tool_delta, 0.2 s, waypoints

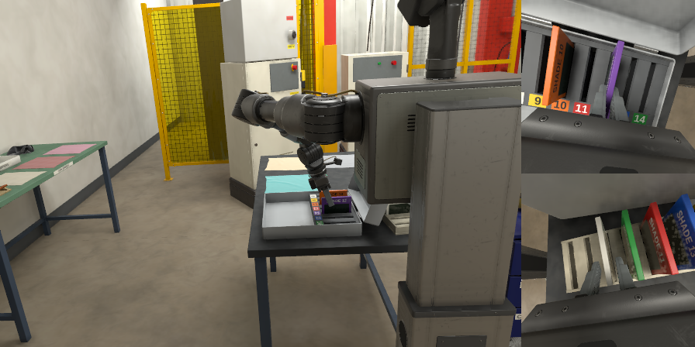R 512 579 1370, -57 82 -5, -8 0 100, 28. L 227 579 1388, 34 94 -2, -4 0 -100, 9. Base. Camera 662, -2 31 95, 100 6 0

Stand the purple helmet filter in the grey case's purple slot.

R500499506500500500500 L497500507500500500498 B500500500
